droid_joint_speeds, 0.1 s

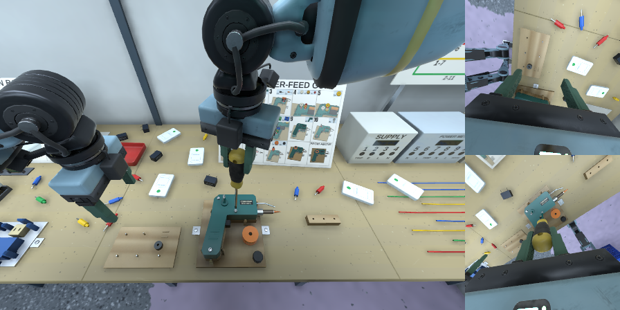R joints 151 14 -103 101 -60 81 104, 425 -10 252, 0 0 -100, -40 -92 0, 31. L joints 127 57 -88 127 -80 95 -19, 398 235 178, 0 0 -100, 100 0 0, 80. Torso joints 392. Base. Head 0 45. Camera 201 0 498, 71 0 -71, 0 -100 0

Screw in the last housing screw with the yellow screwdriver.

[-0.12, 0.01, 0.14, -0.02, -0.11, 0.12, -2.06, 1.00, 0.01, 0.01, 0.01, 0.00, 0.01, 0.01, 0.00, 0.28, -0.005, 0.000, 0.000, 0.00, 0.00, 0.00]
